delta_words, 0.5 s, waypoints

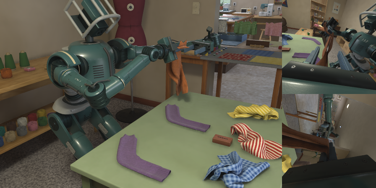R 188 254 1306, 73 1 69, -31 -89 34, 4. L 252 289 1379, -75 14 -65, -66 -1 75, 59. Base. Camera 1362, -1 35 94, 100 2 0

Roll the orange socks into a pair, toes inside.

R left 2 up 2 tipnear 15 cw 1 tipright 14 close 4 L left 5 up 5 near 10 tipnear 2 tipleft 2 B500500500
